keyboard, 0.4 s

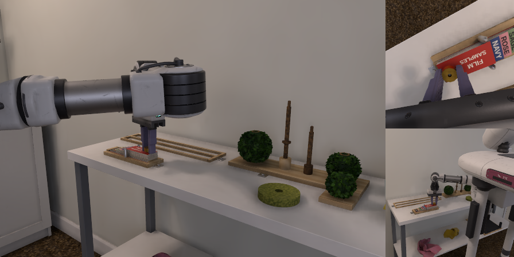R -130 277 932, 0 100 -1, -63 0 78, 25. Base. Camera 1105, 0 23 97, 100 0 0

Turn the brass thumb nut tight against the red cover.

> e38 x25
